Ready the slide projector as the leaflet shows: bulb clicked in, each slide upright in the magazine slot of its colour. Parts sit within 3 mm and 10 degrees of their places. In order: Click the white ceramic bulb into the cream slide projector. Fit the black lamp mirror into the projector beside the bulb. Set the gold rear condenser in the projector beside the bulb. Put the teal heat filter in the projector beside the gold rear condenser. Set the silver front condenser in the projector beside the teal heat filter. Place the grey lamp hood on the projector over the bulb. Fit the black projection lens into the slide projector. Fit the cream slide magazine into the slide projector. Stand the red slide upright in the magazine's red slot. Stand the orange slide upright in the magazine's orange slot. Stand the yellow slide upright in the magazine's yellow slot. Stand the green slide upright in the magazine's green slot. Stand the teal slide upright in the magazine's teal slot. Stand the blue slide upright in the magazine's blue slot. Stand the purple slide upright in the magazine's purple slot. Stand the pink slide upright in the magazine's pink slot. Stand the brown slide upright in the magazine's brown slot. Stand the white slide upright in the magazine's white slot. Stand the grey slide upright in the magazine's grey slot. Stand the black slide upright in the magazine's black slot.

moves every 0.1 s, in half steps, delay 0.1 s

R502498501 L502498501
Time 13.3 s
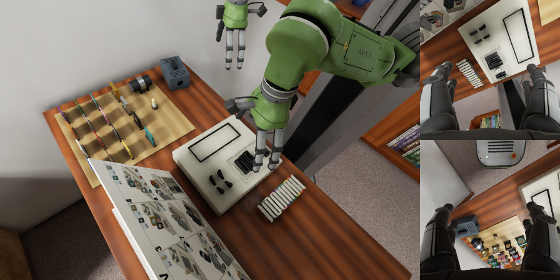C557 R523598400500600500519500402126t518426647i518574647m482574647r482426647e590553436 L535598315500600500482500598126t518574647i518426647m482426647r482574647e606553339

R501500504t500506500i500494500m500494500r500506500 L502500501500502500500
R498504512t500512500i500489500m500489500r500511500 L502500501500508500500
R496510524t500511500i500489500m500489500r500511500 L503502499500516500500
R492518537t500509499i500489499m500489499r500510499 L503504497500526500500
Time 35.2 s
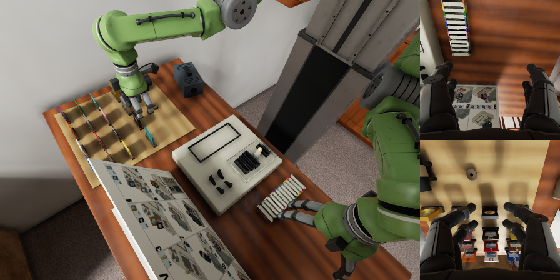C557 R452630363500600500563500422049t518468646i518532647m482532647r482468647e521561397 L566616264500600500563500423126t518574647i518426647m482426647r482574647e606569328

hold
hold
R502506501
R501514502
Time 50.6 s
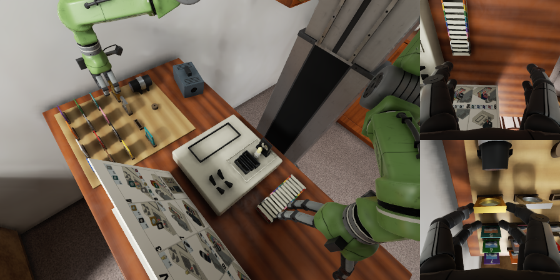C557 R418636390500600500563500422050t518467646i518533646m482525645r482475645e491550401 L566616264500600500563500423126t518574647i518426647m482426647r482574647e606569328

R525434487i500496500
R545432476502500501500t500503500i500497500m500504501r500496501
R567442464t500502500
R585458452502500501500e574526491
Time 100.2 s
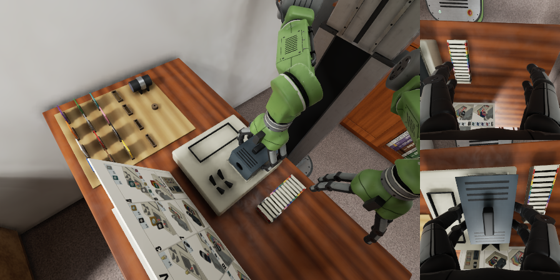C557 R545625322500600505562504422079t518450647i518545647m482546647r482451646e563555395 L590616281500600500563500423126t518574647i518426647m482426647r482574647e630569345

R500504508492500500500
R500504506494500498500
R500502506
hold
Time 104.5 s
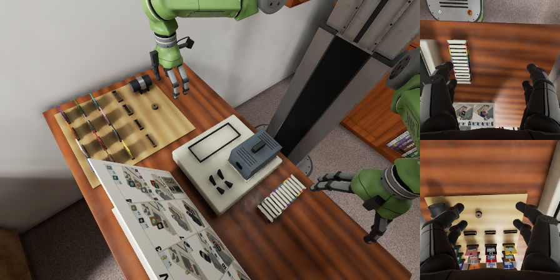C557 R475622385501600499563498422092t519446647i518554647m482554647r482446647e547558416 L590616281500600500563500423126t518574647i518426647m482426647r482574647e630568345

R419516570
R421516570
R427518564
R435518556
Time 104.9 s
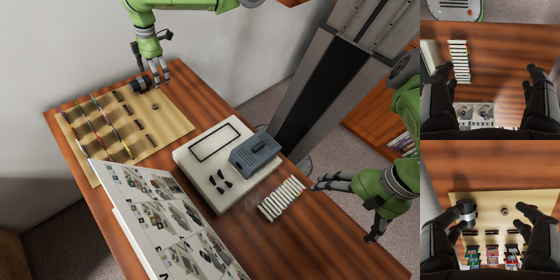C557 R458626400502600499563498422092t519446647i518554647m482554647r482446647e533556417 L590616281500600500563500423126t518574647i518426647m482426647r482574647e630568345

R449516545
R463514533
R475512520
R486510511
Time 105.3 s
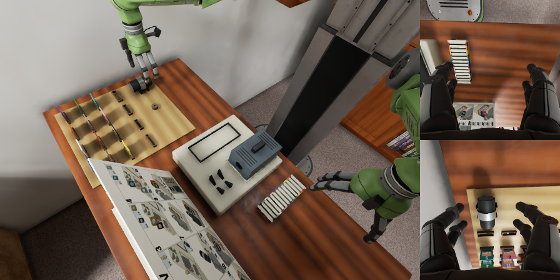C557 R447630409501600499563498422092t519446647i518554647m482554647r482446647e523553420 L590616281500600500563500423126t518574647i518426647m482426647r482574647e630568346

R496508505501500502500
R499504502
hold
hold
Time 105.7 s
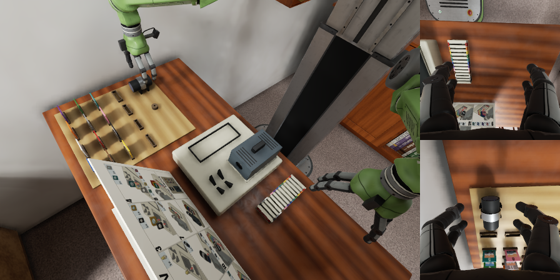C557 R446632410501600499563499422092t519446647i518554647m482554647r482446647e520552420 L590616281500600500563500423126t518574647i518426647m482426647r482574647e630568346

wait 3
R502498499
R503498497
hold
hold
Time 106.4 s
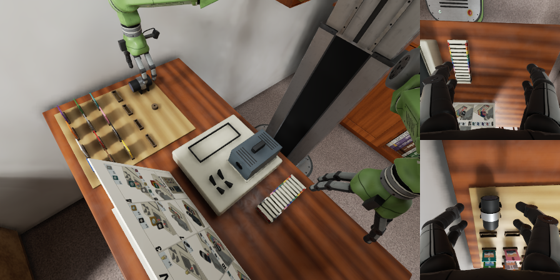C557 R446632410500600499563499422092t519446647i518554647m482554647r482446647e520552420 L590616281500600500563500423126t518574647i518426647m482426647r482574647e630568345

hold
R504504501t500507500i500495500m500495500r500505500
R504514499t500513500i500490500m500489500r500511500
R502526499502500501500i500489500m500488500r500512500
R502534499t500499500i500497500m500497500r500503500
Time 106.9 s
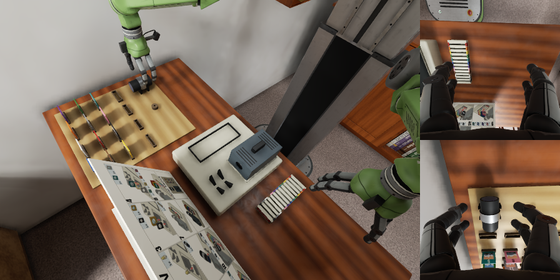C557 R446634410500600500563499422077t519455647i518548647m482547647r482452647e520552420 L590616281500600500563500423126t518574647i518426647m482426647r482574647e630568346

R502534499t500505499i500487499m500488499r500513499
R504532499t500496500i500497500m500498500r500502500
R502522501t500500499
R502514501t500501500i500499500m500501500r500499500
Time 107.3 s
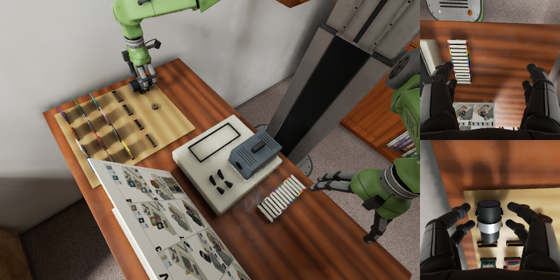C557 R446642409501600500563500422067t519456647i518539647m482539646r482461646e518552419 L590616281500600500563500423126t518574647i518426647m482426647r482574647e630568345

Ri500501500m500502500r500498500
R502502501m500501500r500499500
hold
hold
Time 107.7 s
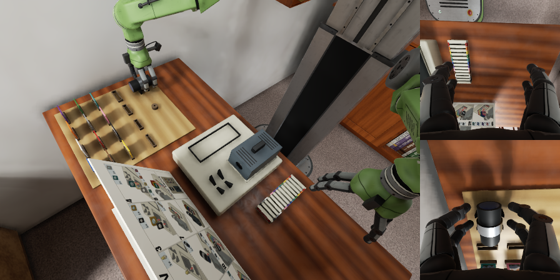C557 R446643409500600500563500422066t519458647i518541647m482541647r482459647e517552419 L590616281500600500563500423126t518574647i518426647m482426647r482574647e630568346

Ri500501500
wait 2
Rt500506500i500494500m500494500r500506500
Rt500511500i500489500m500489500r500511500
Rt500512500i500488500m500488500r500512500
Rt500503499i500496499m500496499r500504499
Rt500509498i500486497m500486497r500514497
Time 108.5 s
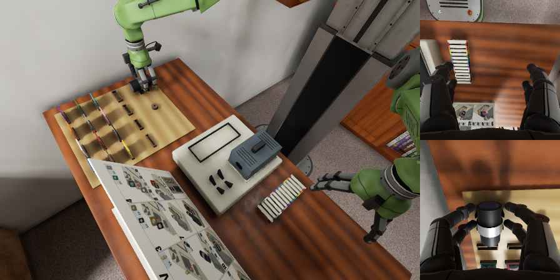C557 R446643409500600500563500422049t519468647i518533647m482533647r482467647e517552419 L590616281500600500563500423126t518574647i518426647m482426647r482574647e630568346

Rt500516496i500477493m500476493r500525493
Rt500521493i500470489m500468489r500533489
Rt500518494i500474491m500470490r500531490
R502492499t500516495i500477492m500473491r500527491
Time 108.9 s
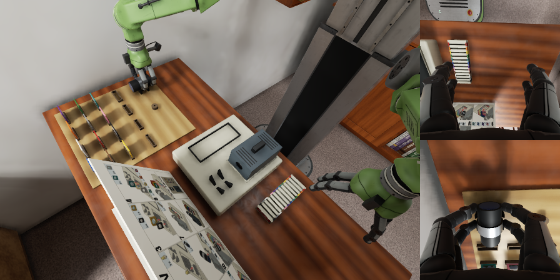C557 R446643410500600500563500422038t519473646i518527645m482530646r482469646e517552419 L590616281500600500563500423126t518574647i518426647m482426647r482574647e630568346

R502484499t500513496i500480494m500476493r500525493
R502472501t500512496i500481494m500477493r500523493
R504456501t500511497i500482495m500479494r500522494
R508448494i500483495r500521494
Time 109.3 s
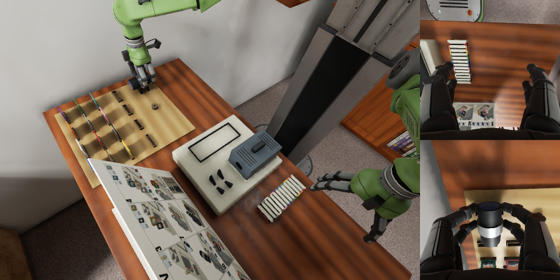C557 R446639409500600500563500422038t519472646i518527645m482530646r482469646e519552419 L590616281500600500563500423126t518574647i518426647m482426647r482574647e630568346

R516450480
R530460463
R544470442i500484495
R557478427
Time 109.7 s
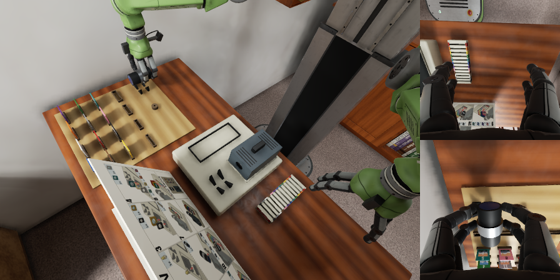C557 R451630404500600500563500422039t519472646i518527645m482530646r482469646e525554418 L590616281500600500563500423126t518574647i518426647m482426647r482574647e630568346

R564482419
R564486417e542514479
R565488415e537512480
R565488415e535506479
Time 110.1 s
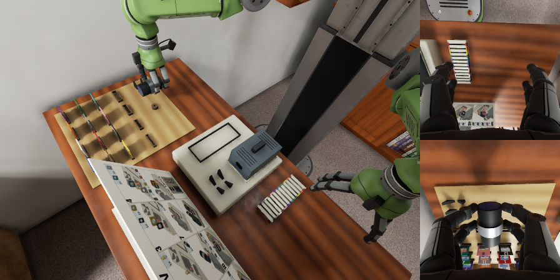C557 R464627386499600501563501422039t519472646i518527645m482530646r482469646e535557414 L590616281500600500563500423126t518574647i518426647m482426647r482574647e630569345

R565488415e529502479
R567490415
R567492414
R565490415
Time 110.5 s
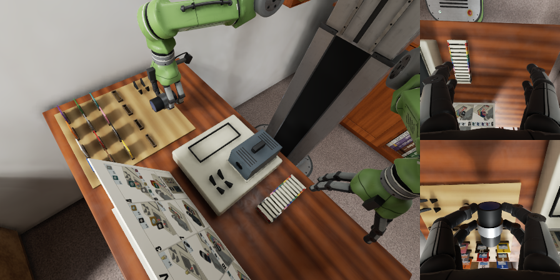C557 R478625368500600501563501422039t519472646i518527645m482530646r482469646e542558409 L590616281500600500563500423126t518574647i518426647m482426647r482574647e630568346

R565490415
R565490415
R565492415
R564492417
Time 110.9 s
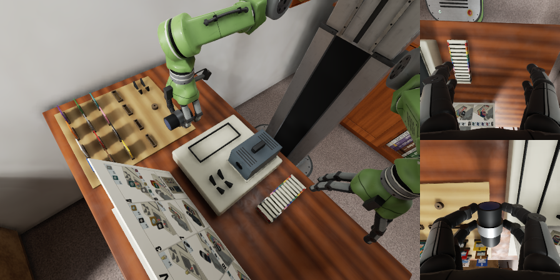C557 R492623349500600501563501422039t519472646i518527645m482530646r482469646e546557404 L590616281500600500563500423126t518574647i518426647m482426647r482574647e630568346

R564490417
R565490415496500499500
R566492417
R564494417
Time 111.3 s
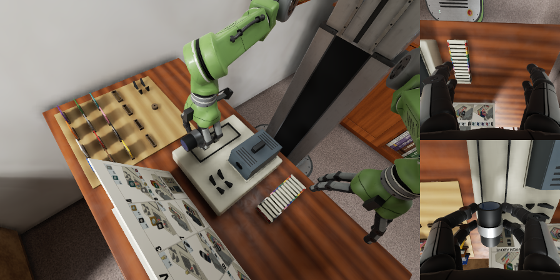C557 R506622330500600500563500422039t519472646i518527645m482530646r482469646e548554395 L590616281500600500563500423126t518574647i518426647m482426647r482574647e630568346

R564496417
R558496423
R552500436
R539508451
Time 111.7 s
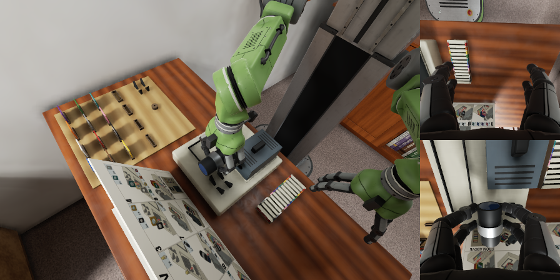C557 R519621312500600500563500422039t519472646i518527645m482530646r482469646e550550384 L590616281500600500563500423126t518574647i518426647m482426647r482574647e630568346

R526516468
R513518485
R503516497
R501508502
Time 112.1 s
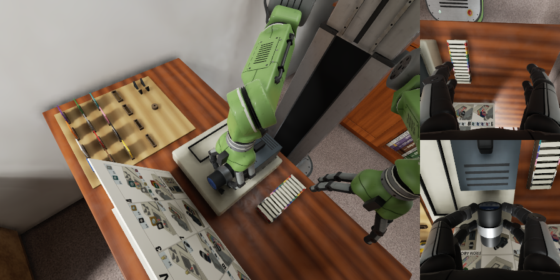C557 R524625306500600500563500422039t519472646i518527645m482530646r482469646e551547377 L590616281500600500563500423126t518574647i518426647m482426647r482574647e630568346

R501504504
hold
hold
hold
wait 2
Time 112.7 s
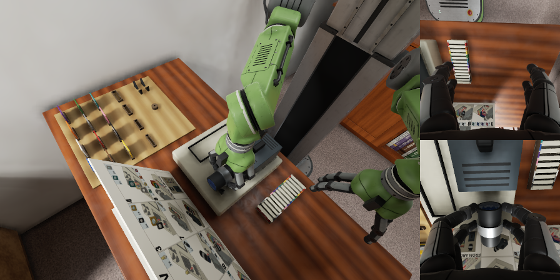C557 R524626306500600499563499422039t519472646i518527645m482530646r482469646e551548377 L590616281500600500563500423126t518574647i518426647m482426647r482574647e630568346

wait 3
R499498504
hold
R501498504
hold
hold
R499504502
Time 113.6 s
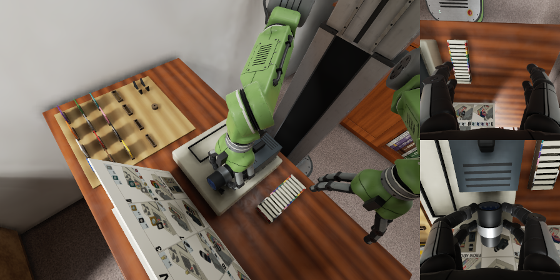C557 R524627306500600499563499422039t519472646i518527645m482530646r482469646e551548377 L590616281500600500563500423126t518574647i518426647m482426647r482574647e630568346

R498512501501500498500
R498514501
R499512502498500499500
R501512502
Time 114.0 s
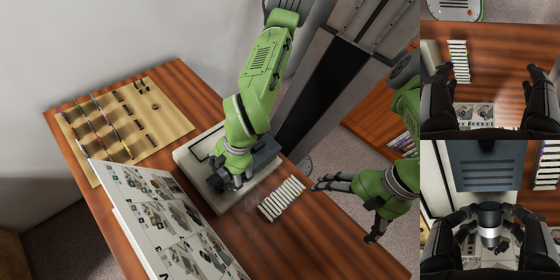C557 R523629306501600500563499422039t519472646i518527645m482530646r482469646e550548376 L590616281500600500563500423126t518574647i518426647m482426647r482574647e630568346

R499512502
R499508502
R501506502
R501504502
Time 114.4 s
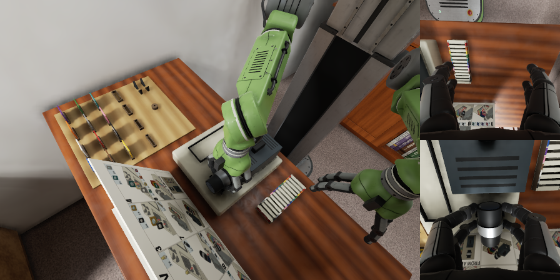C557 R523632306501600499563499422039t519472646i518527645m482530646r482469646e550548376 L590616281500600500563500423126t518574647i518426647m482426647r482574647e630568346

hold
R499500502
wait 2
R501498504
hold
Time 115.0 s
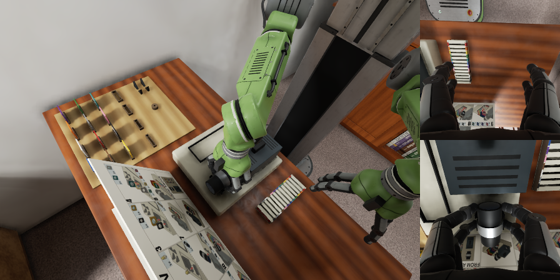C557 R523633306501600499563499422039t519472646i518527645m482530646r482469646e550548375 L590616281500600500563500423126t518574647i518426647m482426647r482574647e630568346

hold
Rt500508498i500488497m500484496r500516496 L499498504500494500500t500497500i500503500m500503500r500497500
Rt500503499i500496499m500494499r500506499 L498500506500488500500t500492500i500509500m500509500r500491500
Rt500499500i500501500m500501500r500499500 L496502507500478500500t500488500i500512500m500512500r500488500
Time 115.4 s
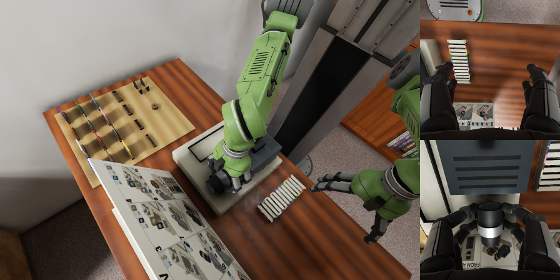C557 R523633306501600499563499422039t519472646i518527646m482530646r482469646e550548376 L590616281500600500565500424126t518573647i518427647m482427647r482573647e630568346

R501496502t500499500i500501500m500501500r500499500 L491502508500468500500t500489500i500511500m500511500r500489500
R501490502t500498500i500501500m500501500r500498500 L488504511500456500500t500492500i500511500m500511500r500489500
R499482502t500498500i500502500m500502500r500498500 L486506513498446499500t500494500i500511500m500511500r500489500
R499466504t500494500i500507500m500505500r500495500 L483506514498438499500t500495500i500511500m500511500r500489500
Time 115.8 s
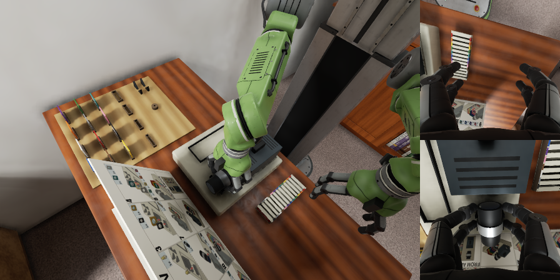C557 R523632306501600499563499422043t519470646i518529646m482533646r482467646e550548376 L588617283500600501584500445100t518559647i518442647m482442647r482558647e630567346

R501452504t500493500i500508500 L483508516499434502500t500495500i500510500m500510500r500490500
R500442508 L483508516499432502500t500493500i500504500m500504500r500496500
R495442515t500497501i500504501m500502500 L483508514500432500500t500492500i500504500m500504500r500496500
R487456538e500510529 L483508516500434500500t500501500i500504500m500504500r500496500
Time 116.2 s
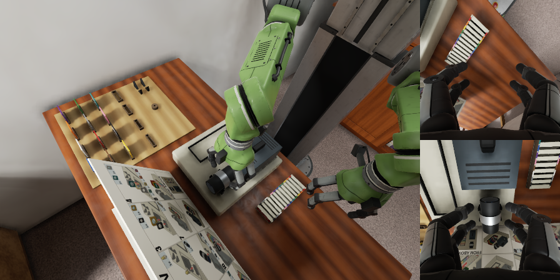C557 R523623307501600499563498422056t519464646i518536646m482537646r482463646e551547378 L585619285500600500599500486085t518553647i518452647m482452647r482548647e630567347

R477472562 L483506516499434502500t500492500i500519498m500519498r500481498e499502502
R471486583 L483506516499432502500t500498500i500501500m500501500r500499500e500504500
R465492596 L483506514500432500500t500495500i500503500m500503500r500497500
R463496604 L483508514500432500500i500491500m500491500r500509500
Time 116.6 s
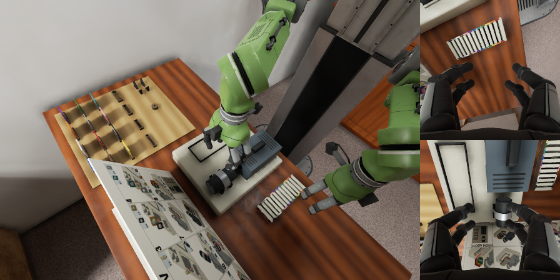C557 R519616318501600498563498422060t519462647i518538647m482538646r482462646e552551389 L581621288500600500593500536067t518546647i518463646m482463646r482537646e630567347

R463498604 L483508514498432499500i500495500m500495500r500505500
R463500604 L483508514498432499500
R463502604 L483508514499434502500
R463502604 L483510514499434502500i500499500m500499500
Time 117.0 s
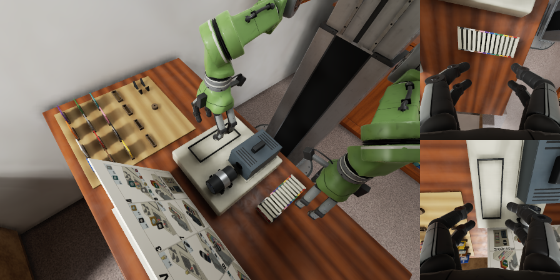C557 R510615340501600498563498422059t519462647i518538647m482538646r482462646e554555404 L577623290501600500563500577074t518545647i518456647m482456647r482544647e629566347

R463502604 L483510514499432502500
R463502604504500501500 L483508514500432500500
R463502604 L485510514500434500500
R464502602 L483510514499432502500
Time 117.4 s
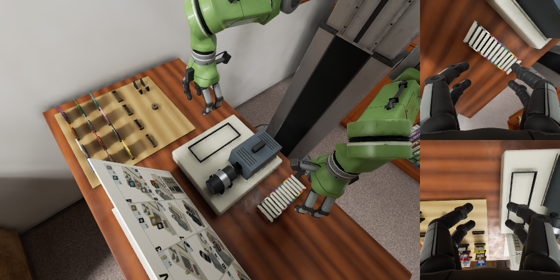C557 R502615362501600499563498422059t519462647i518538647m482538646r482462646e558557415 L573625293501600500518500598074t518545647i518455647m482455647r482545647e629565346

R464502600 L483512514499432502500
R469502591501498502500e511512520 L484514512500432500500
R473502577e506510514 L484516512500434500500
R479500558e502506509 L486522513499442502500
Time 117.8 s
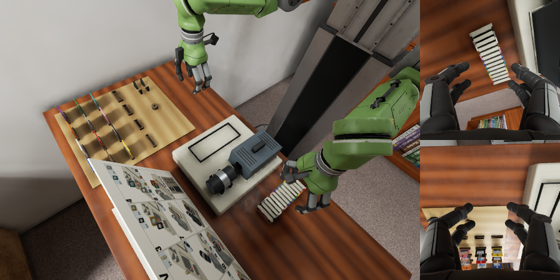C557 R495616383501600499564499423059t519462647i518538647m482538646r482462646e561559421 L569628296501600500467500595074t518545647i518455647m482455647r482545647e628564346

R485500544e499502504 L491530510499454502500
R491500529e499504502 L496538505500474500500e500502500
R497500518 L499540502
R499500510 L502530501
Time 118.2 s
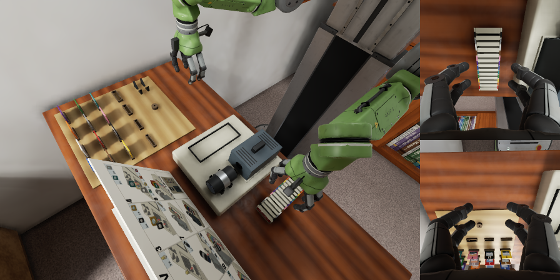C557 R491616393501600499564499423059t519462647i518538647m482538646r482462646e561560423 L567635298501600500438500578074t518545647i518455647m482455647r482545647e627565345

L502520501
R499498502 L502510501
L502504501
L502500501
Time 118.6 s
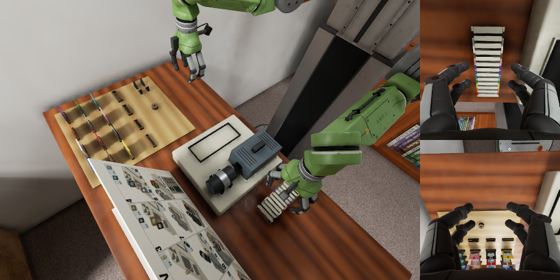C557 R490616394500600500564500423059t519462647i518538647m482538646r482462646e562560423 L567640298501600500437500578074t518545647i518455647m482455647r482545647e626565345

hold
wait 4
R502500499
hold
R502498501
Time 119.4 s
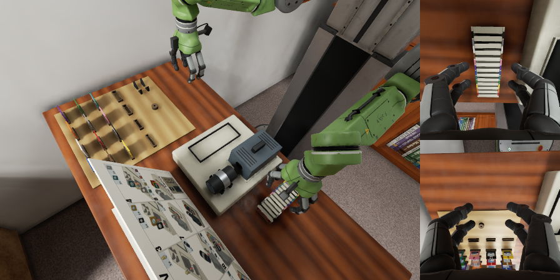C557 R490616394500600500564500423059t519462647i518538647m482538646r482462646e561560423 L567640298500600500438500578074t518545647i518455647m482455647r482545647e626565345

hold
L502500501
L504506499500498500500
L505514497
L505526497499498502500
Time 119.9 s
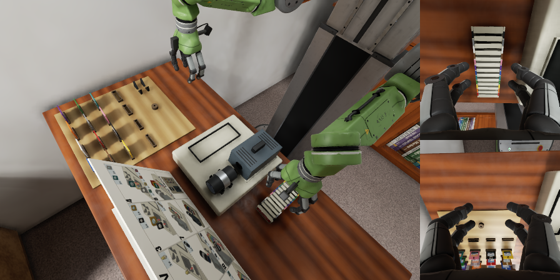C557 R490616394500600500564500423059t519462647i518538647m482538646r482462646e561560423 L567641298501600500437500578074t518545647i518455647m482455647r482545647e626566345

L505532497
L504528499
L502518501
L501510502
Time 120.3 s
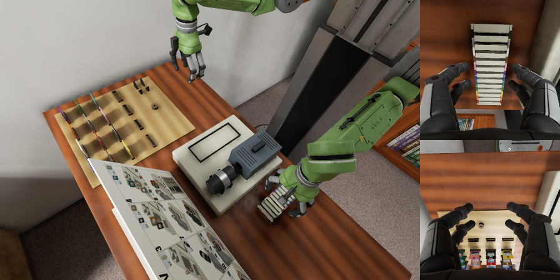C557 R490616394500600500564500423059t519462647i518538647m482538646r482462646e561560423 L568647297500600500436500577074t518545647i518455647m482455647r482545647e626567344

L501504502
hold
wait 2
Lt500495500i500506500m500506500r500494500
Lt500489500i500511500m500511500r500489500
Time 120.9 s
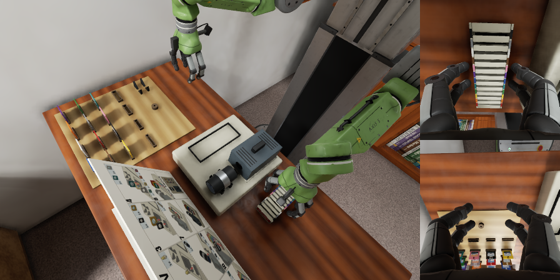C557 R490616394500600500564500423059t519462647i518538647m482538646r482462646e561560423 L568648297500600500437500577074t518545647i518455647m482455647r482545647e626567344

Lt500489500i500511500m500511500r500489500
Lt500495499i500508499m500508499r500492499
Li500501500m500501500r500499500
Lt500494499i500508499m500508499r500492499
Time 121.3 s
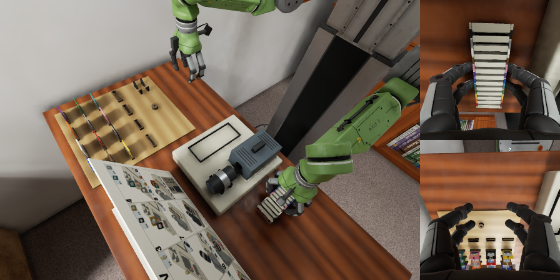C557 R490616394500600500564500423059t519462647i518538647m482538646r482462646e561560423 L568648297500600500437500577056t518536647i518464646m482464646r482536647e626567344

Lt500487498i500516497m500516497r500483497
Lt500480495i500526493m500526493r500474493
L502494501t500482496
L502486501t500485497i500521495m500521495r500479495
L502470501t500488497i500518496m500518496r500483496
